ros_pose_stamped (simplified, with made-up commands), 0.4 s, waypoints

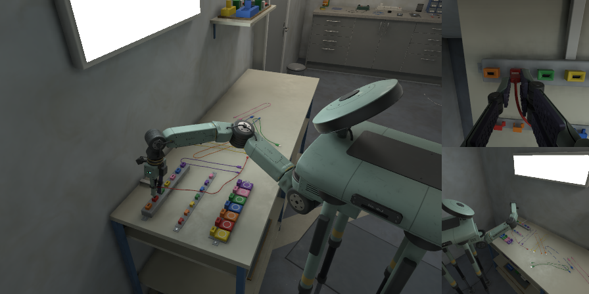R 745 317 947, 5 13 -99, 31 -94 -11, 14. Base. Camera -64 833 1810, 53 -62 -57, -76 -65 -1
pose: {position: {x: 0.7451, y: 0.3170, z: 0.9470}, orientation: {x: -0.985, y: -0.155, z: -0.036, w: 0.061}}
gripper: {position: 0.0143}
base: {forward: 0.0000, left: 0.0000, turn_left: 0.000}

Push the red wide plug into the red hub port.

pose: {position: {x: 0.7423, y: 0.3120, z: 0.9458}, orientation: {x: -0.986, y: -0.155, z: -0.033, w: 0.056}}
gripper: {position: 0.0057}
base: {forward: 0.0000, left: -0.0001, turn_left: 0.000}
